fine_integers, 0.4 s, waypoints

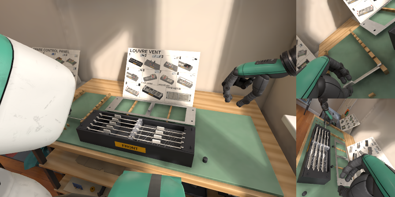R 426 -403 263, 11 15 -98, 54 82 19, 15, tips 15 32 124, 23 61 125, 6 62 125, -10 41 66, -21 39 60. L 559 262 52, 10 -2 -99, -98 15 -10, 11, tips 15 -34 124, 23 -60 125, 6 -60 126, -10 -41 66, -22 -39 60. Base. Camera 24 -216 499, 84 12 -52, 14 -99 -1
42625,-40327,26253,8726,29418,2712,1479,1542,3177,12409,2332,6136,12500,583,6174,12503,-954,4057,6626,-2094,3928,5952,55881,26222,5169,-20066,23307,-1294,1108,1516,-3372,12432,2350,-5965,12533,643,-5996,12553,-964,-4051,6626,-2154,-3888,5961,0,0,0

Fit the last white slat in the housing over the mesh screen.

42647,-40333,26247,8726,29418,2714,1488,1539,3149,12384,2335,6140,12498,582,6179,12501,-956,4057,6626,-2158,3936,5901,55889,26231,5189,-20065,23304,-1290,42,1518,-3986,12437,2359,-5250,12550,646,-5169,12571,-965,-4052,6630,-2144,-3891,6010,-1,3,1
